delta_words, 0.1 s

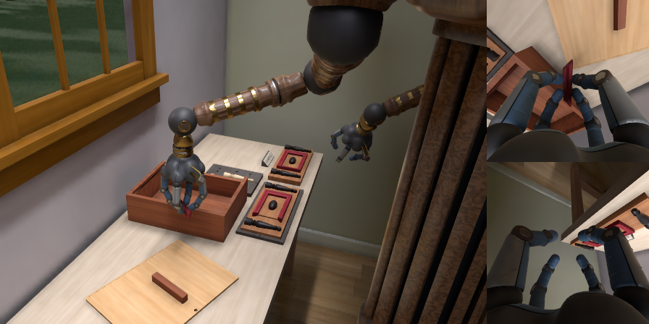R 465 724 1517, -14 82 56, -81 -41 41, 60, tips 0 -40 179, 40 0 179, 0 40 179, -39 0 179. L -155 704 1039, -2 100 1, -19 0 -98, 28, tips 0 23 178, 24 -1 178, 1 -25 178, -22 1 178. Base. Camera 867, 2 46 89, 100 -5 0

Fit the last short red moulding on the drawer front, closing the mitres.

R right 0 tipaway 0 close 1t500500500i500500500m500500500r499500501 L right 55 down 1 away 28 ccw 8 tipright 1 close 15t500498499i496503498m497503499r503497498 B500500500
